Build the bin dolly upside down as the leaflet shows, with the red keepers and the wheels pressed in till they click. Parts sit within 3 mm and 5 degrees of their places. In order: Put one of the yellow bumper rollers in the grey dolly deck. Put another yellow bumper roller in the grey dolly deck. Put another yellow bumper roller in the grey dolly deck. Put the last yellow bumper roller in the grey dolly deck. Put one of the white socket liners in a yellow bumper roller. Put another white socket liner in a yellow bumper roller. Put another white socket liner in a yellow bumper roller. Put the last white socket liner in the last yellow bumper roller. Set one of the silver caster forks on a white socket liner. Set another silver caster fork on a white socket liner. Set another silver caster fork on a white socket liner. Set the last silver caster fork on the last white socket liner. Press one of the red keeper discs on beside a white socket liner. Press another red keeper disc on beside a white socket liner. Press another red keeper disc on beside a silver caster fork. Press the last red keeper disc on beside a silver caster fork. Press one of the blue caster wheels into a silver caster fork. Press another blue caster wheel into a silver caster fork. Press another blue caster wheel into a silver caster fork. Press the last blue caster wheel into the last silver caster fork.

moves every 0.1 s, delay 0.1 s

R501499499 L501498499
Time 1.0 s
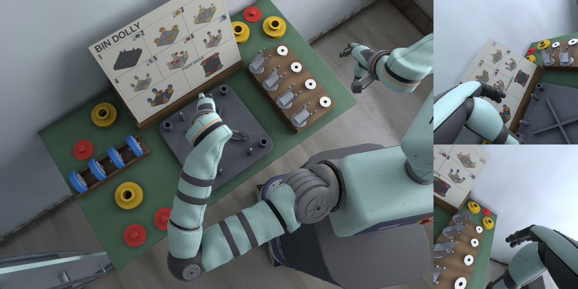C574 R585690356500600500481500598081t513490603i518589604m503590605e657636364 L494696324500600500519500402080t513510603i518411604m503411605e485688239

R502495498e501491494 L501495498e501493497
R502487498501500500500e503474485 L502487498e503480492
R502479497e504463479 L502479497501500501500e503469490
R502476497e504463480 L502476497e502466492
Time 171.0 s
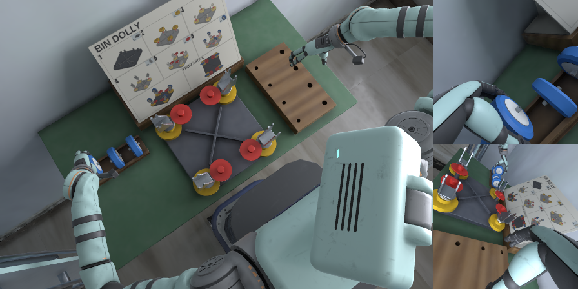C574 R569723381500600500400500500081t513489603i521589604m506589605e649643354 L404746303500600500555500417069t513502605i520419605m505420605e441700214

L523456514500520500500t500482501i499508501m500511500
L528459518500524500500t500481501
L532464521500528499500t501479500i499509501m500512499
L533469522500530499500
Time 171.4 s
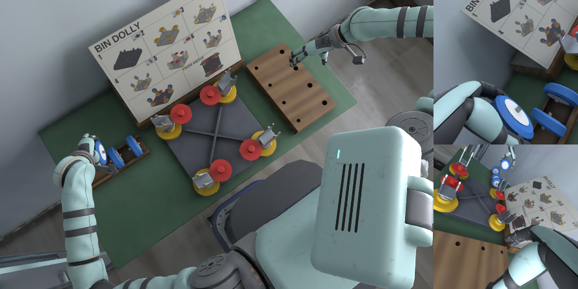C574 R569723381500600500400500500081t513489603i521589604m506589605e649643354 L414728310500600499526499403069t513502605i520420606m505420605e436692216

L535479522501530500500t501477500i499510501m501513499
L536489522501531500500
L535495523500531499500t500475500i499511501m501514499
L535498523500531499500
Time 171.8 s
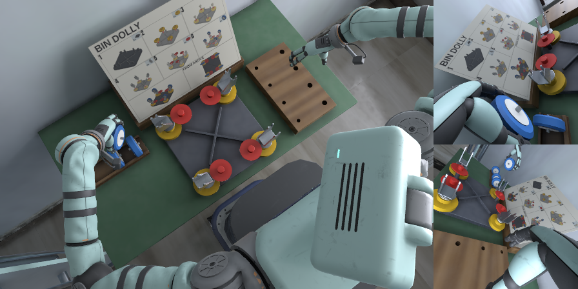C574 R569723381500600500400500500081t513489603i521589604m506589605e649643354 L429721320499600500480500402068t513501605i520420606m505420605e434690226

L536498522500531500500t501473500i499512501m500515499
L535498522500530500500t501472499i499513501
L533500521500529499500t501470499m500516498
L531502519500526499500i498514501m500517498
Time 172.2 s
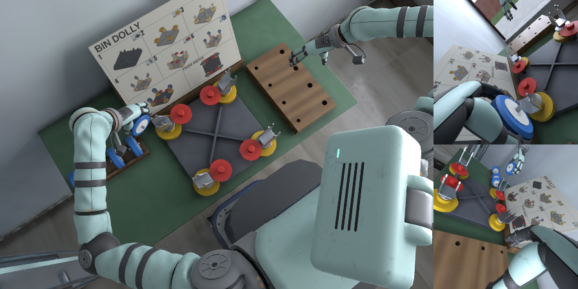C574 R569723381500600500400500500081t513489603i521589604m506589605e649643354 L444722331500600499437499422068t513501605i521420606m505421605e435691241

L523503514501519500500t501468498i498515501
L514503508501512500500
Lt502466498i498516501m501518498
L501499499500501500500
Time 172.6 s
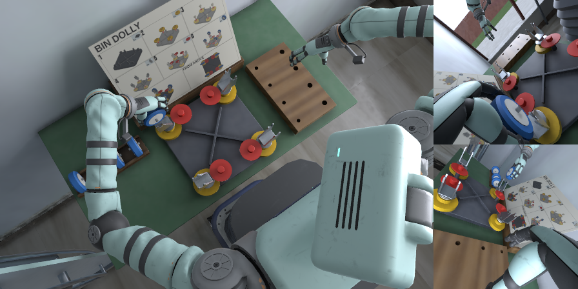C574 R569723381500600500400500500081t513489603i521589604m506589605e649643354 L453724337500600500419500441068t513501605i520420606m504421605e439691254

hold
hold
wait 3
L499498498
hold
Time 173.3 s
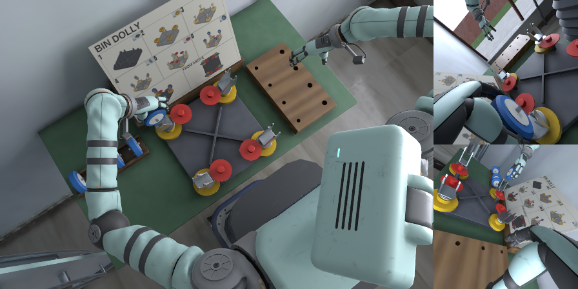C574 R569723381500600500400500500081t513489603i521589604m506589605e649643354 L453724337500600500419500441067t513501605i520420606m505421605e439691254

hold
hold
L501502499502498501500e503507498
L501506499503497502500e504511495
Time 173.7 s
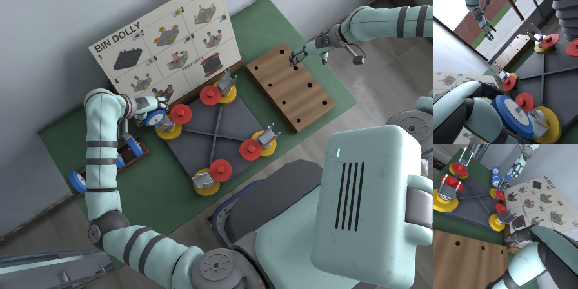C574 R569723381500600500400500500081t513489603i521589604m506589605e649643354 L453724337500600500420500440068t513501605i520420606m505421605e439691254

L501510499
L501515499
L500517499501500500500
L500517498
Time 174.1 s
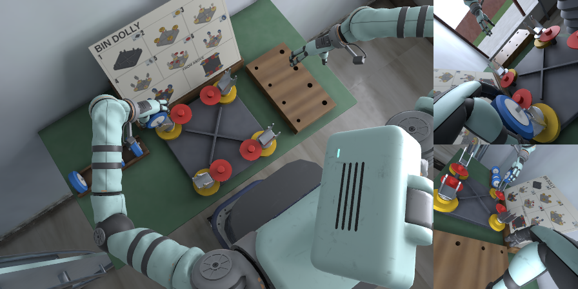C574 R569723381500600500400500500081t513489603i521589604m506589605e649643354 L453730337498600502421500439067t513501605i520420606m505421605e441696252

L501514498
L501510499
L500505499
hold
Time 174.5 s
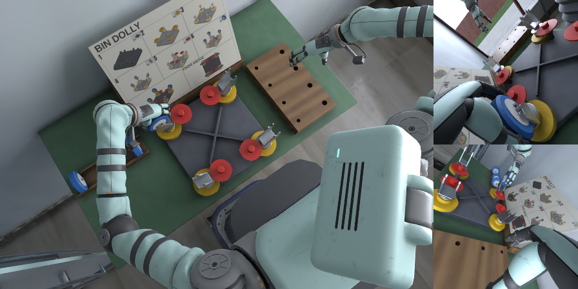C574 R569723381500600500400500500081t513489603i521589604m506589605e649643354 L453736337498600503421501439067t513501605i520420606m505421605e443699252

hold
hold
L500503500500501501500t503457494i497521500m501523497
L501508501t503455493i497523500
L501510500t503453491i497524499m501525496
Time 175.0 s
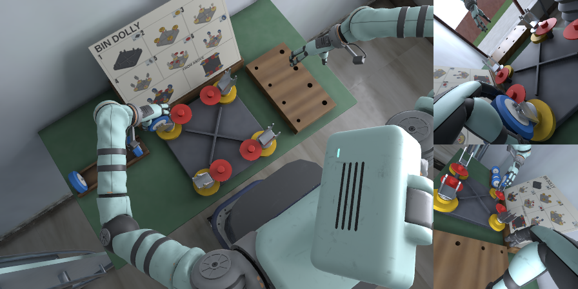C574 R569723381500600500400500500081t513489603i521589604m506589605e649643354 L453737337498600503421500439067t513501605i520420606m505421605e443700252

L500512499
L499513499t503451491i499523500m500523496
L499514499
hold
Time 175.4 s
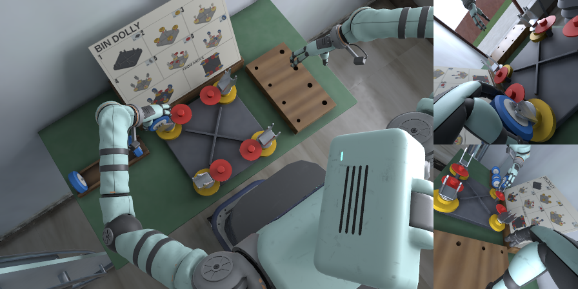C574 R570723380499600500400499500081t513489603i521589604m506589605e649643355 L454738337498600504421500439067t512502605i520422606m505423605e444700253

L499512499
L499507499
L499500498500501500500
L499497498
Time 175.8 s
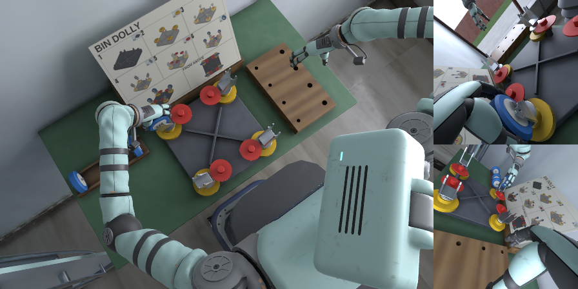C574 R570723381499600500400499500081t513489603i521589604m506589605e649643355 L453738337497600503421500439066t511501605i521421606m504423605e444700253

L500494499
L501494498500500500500
hold
hold
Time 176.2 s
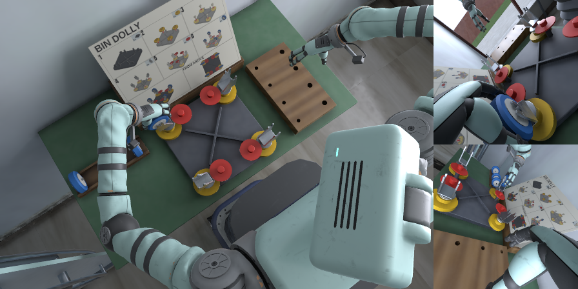C574 R569723381500600500400500500081t513489603i521589604m506589605e649643354 L453738338497600503420500440066t511500605i522420606m505422605e443699252

hold
L501497499500498499500t504456492m500522496
L501499500499497499500t504460495i497520500m500520497
Lt503463496i497519500m500518497
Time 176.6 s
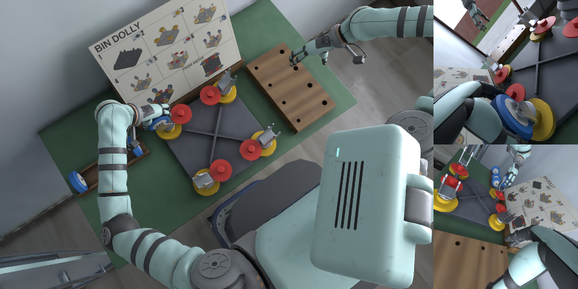C574 R569723381500600500400500500081t513489603i521589604m506589605e649643354 L453738337497600503421500439066t511500605i522420606m504422605e443699252

L501499499t502473499i498514501m501513499
Lt500491501i500505501m501504500
Lt499500500i501500500m500499500
Lt500501500i500499500m500499500
Li500498500m500498500
Lt500501500i500497500m500498500
